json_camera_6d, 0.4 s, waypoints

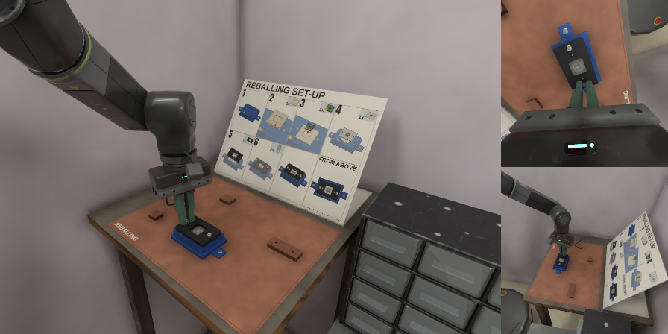R -136 105 605, 0 90 44, -82 25 -52, 7. Base. Camera 402, 0 -90 -44
{"arm": {"position": [-0.136, 0.105, 0.605], "rotation": [0.575, 0.355, -0.737, -0.818, 0.251, -0.517], "gripper": 0.007}, "base": [0.000, 0.000, 0.000]}

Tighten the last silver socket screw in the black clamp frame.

{"arm": {"position": [-0.137, 0.113, 0.608], "rotation": [-0.279, 0.416, -0.866, -0.960, -0.126, 0.249], "gripper": 0.000}, "base": [0.000, 0.000, 0.000]}
